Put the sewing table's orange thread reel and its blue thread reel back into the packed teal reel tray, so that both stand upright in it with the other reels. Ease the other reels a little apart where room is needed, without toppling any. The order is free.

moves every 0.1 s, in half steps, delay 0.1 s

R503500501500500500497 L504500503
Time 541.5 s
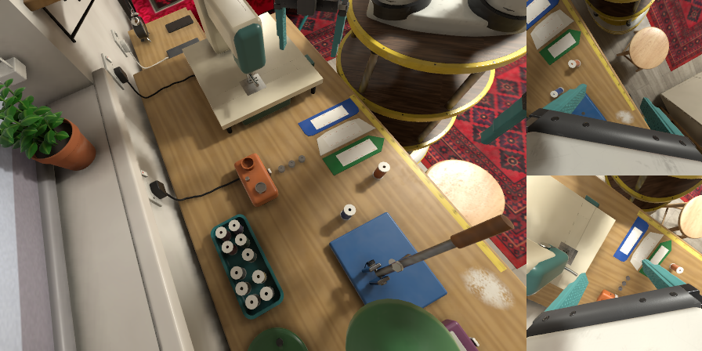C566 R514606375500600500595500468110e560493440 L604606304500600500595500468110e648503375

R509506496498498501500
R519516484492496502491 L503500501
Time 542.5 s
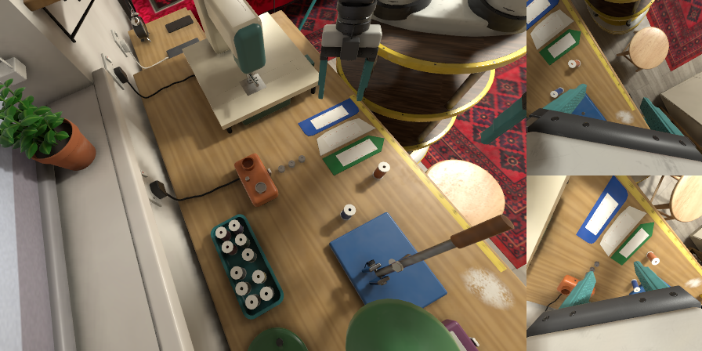C566 R537627350498594466599496484079e557496430 L604606304500600500595500468110e648503375

R566554435471488505500
R568556434471488505493
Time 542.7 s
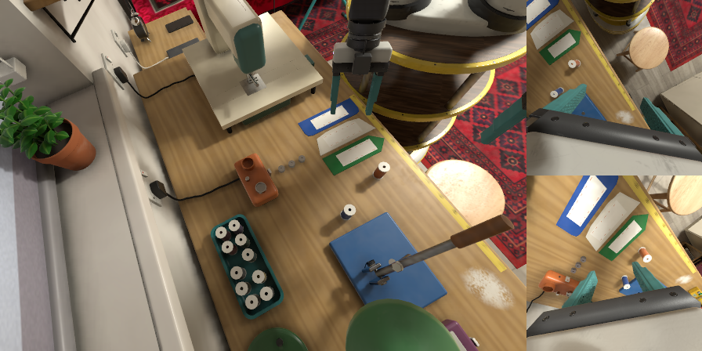C566 R543633343498590456599497488072e555498422 L603606304500600500595500468110e648503375

R568556434470488503500
R566554435470488503494
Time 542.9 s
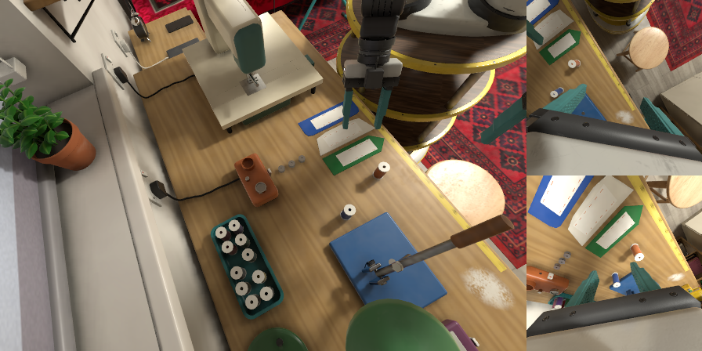C566 R548638337498586450600497492065e554500418 L604606304500600500595500468110e648503375

R563552438471490505500
R562550439473490504497
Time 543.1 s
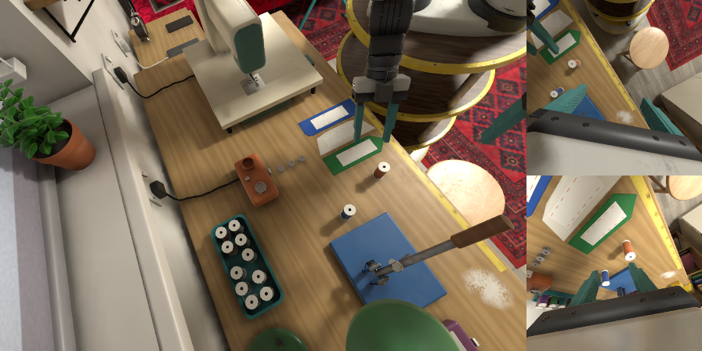C566 R555643330500581441600498496059e551505408 L603606304500600500595500468110e648503375

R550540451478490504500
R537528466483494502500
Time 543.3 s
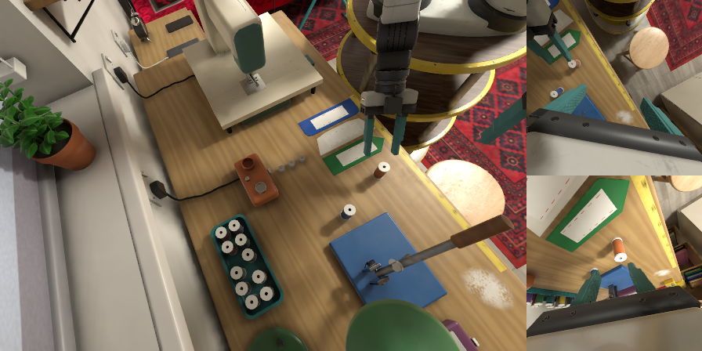C566 R562649323501574433600500501056e550515393 L604606304500600500595500468110e648503375

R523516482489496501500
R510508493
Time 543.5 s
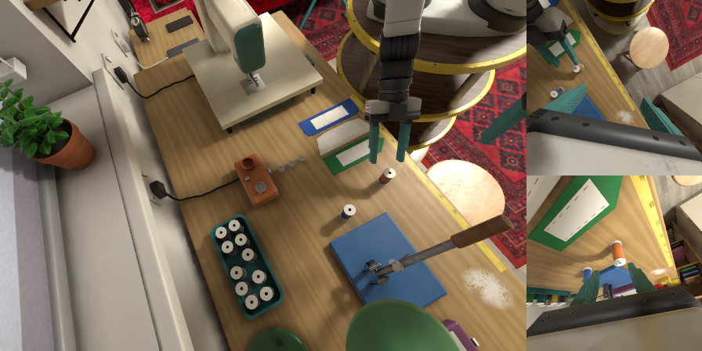C566 R564651321502571430600500502056e550518390 L603606304500600500595500468110e648503375

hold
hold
